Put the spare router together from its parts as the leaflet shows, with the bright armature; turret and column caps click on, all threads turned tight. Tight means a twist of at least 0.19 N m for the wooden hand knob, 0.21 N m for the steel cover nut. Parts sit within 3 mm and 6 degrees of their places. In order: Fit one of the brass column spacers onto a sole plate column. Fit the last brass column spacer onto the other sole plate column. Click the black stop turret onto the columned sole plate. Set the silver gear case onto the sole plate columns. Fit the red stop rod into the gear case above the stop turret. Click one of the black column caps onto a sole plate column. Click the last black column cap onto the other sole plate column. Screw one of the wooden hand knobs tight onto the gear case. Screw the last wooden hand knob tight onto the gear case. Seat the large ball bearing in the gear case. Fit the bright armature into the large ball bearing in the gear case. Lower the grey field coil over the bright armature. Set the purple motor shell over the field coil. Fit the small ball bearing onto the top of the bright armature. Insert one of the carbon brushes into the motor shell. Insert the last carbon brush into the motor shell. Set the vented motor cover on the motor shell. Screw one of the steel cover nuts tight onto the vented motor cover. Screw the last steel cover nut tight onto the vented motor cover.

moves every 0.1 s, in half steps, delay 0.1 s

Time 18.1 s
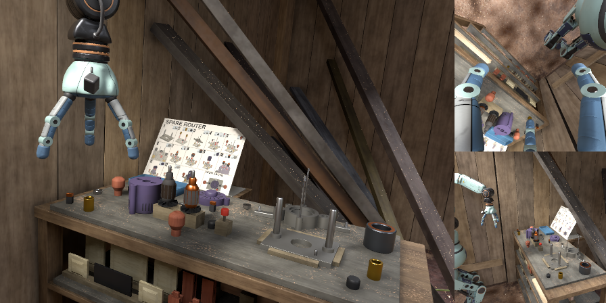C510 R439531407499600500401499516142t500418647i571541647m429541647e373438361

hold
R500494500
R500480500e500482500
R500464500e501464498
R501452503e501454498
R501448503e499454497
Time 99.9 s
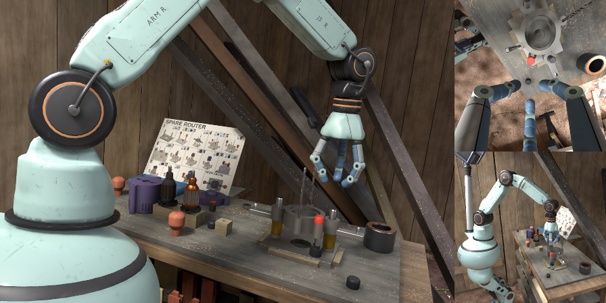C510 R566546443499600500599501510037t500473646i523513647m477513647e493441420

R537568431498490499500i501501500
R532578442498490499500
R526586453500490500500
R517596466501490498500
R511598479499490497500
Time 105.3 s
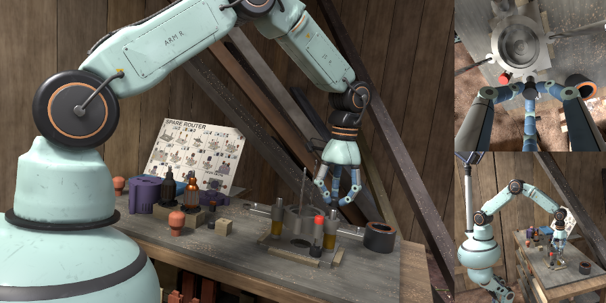C510 R572562460500600500596500526021t500481646i516509646m484509646e503455430

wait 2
R500502500499500502500
R502506501
R502512501501500503500
R502516501
R500518500
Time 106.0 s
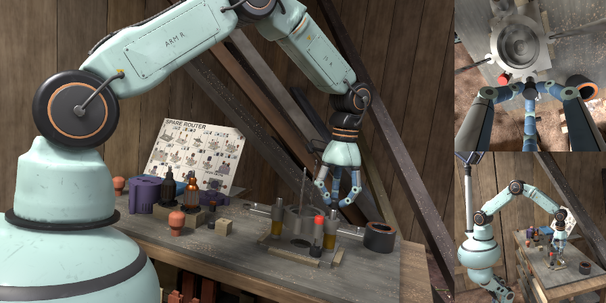C510 R572563460498600500596502526021t500481646i516509646m484509646e504457430

R500516500
R500514500
R500512500
R500508500
hold
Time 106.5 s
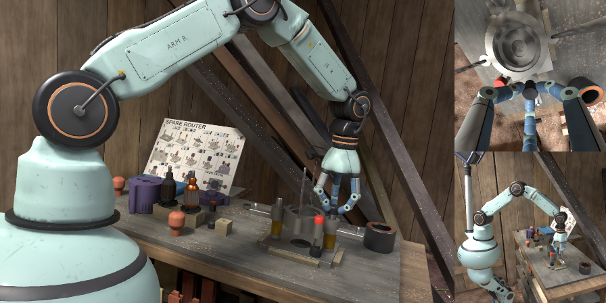C510 R572567460498600500596502526021t500481646i516509646m484509646e505459431

hold
R500506500t500515493i481490490m518490490
R500514500t500525485i470483479m529483479
R500518500t500530480i464480471m535480471
R500524500
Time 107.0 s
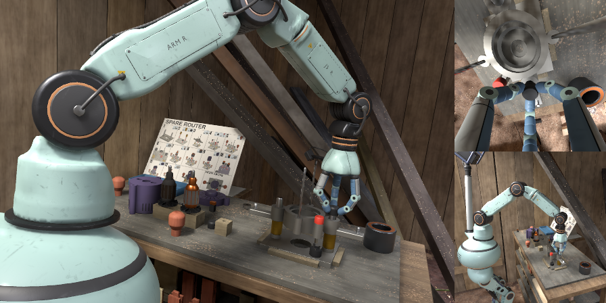C510 R572568460498600500596502526020t500482645i516509646m484509645e506459431

R500530500
R500532500t500528482i465479470m536479470
hold
hold
R500530500
hold
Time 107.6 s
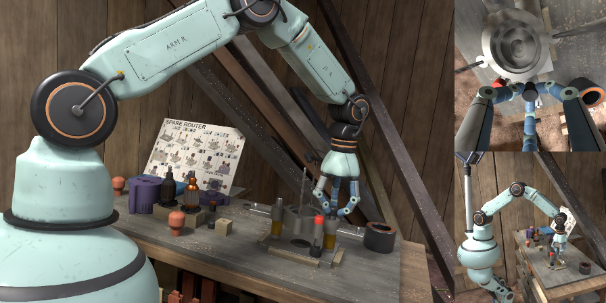C510 R572569460499600500596501526019t500482644i515509644m484509644e506459431

hold
R500524500
R500518500
R500512500
R500504500
R500498500
R500496500
